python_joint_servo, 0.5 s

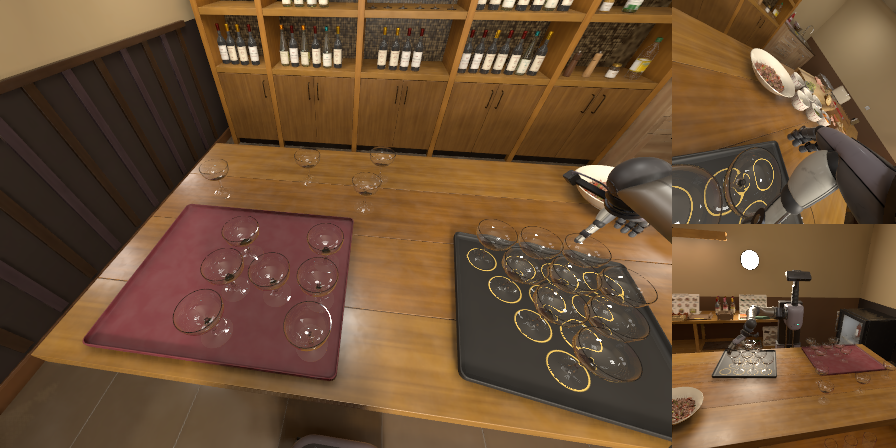R joints 119 57 51 61 -106 -71 71, 572 -510 1077, 0 -2 -100, 41 -91 2, 81, tips 13 -19 99, 18 97 100, 4 98 100, -11 98 98. Torso joints 824. Base. Camera 131 8 1498, 68 9 -72, 13 -99 0
arm.servo_j([2.077, 0.993, 0.889, 1.058, -1.850, -1.235, 1.238])
arm.gripper.move(0.081)
arm.move_thumb(0.013, -0.019, 0.099)
arm.move_index(0.018, 0.097, 0.100)
arm.move_middle(0.004, 0.098, 0.100)
arm.move_ring(-0.011, 0.098, 0.098)
torso.move(0.824)
base.move(0.000, 0.000, 0.000)

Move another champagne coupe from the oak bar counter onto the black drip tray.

arm.servo_j([2.109, 0.974, 0.900, 1.011, -1.806, -1.271, 1.179])
arm.move_index(0.018, 0.097, 0.099)
